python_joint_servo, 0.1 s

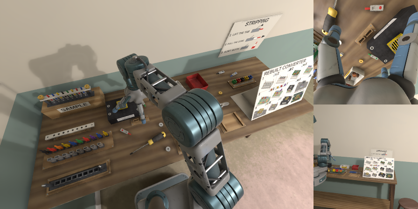R joints -70 -36 31 78 0 71 18, -5 584 133, 0 -1 -100, 4 100 -1, 160, tips 0 -94 158, 124 0 138, 0 93 158, -124 0 138. Torso joints 579. Base. Head 70 58. Camera -36 228 696, 18 50 -85, 94 -34 0
arm.servo_j([-1.214, -0.635, 0.543, 1.369, -0.006, 1.240, 0.319])
arm.gripper.move(0.160)
arm.move_thumb(0.000, -0.094, 0.158)
arm.move_index(0.124, 0.000, 0.138)
arm.move_middle(0.000, 0.093, 0.158)
arm.move_ring(-0.124, 0.000, 0.138)
torso.move(0.579)
base.move(0.000, 0.000, 0.000)
head.move(1.220, 1.012)

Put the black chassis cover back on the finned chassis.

arm.servo_j([-1.350, -0.530, 0.702, 1.109, -0.003, 1.331, 0.345])
head.move(1.219, 1.012)
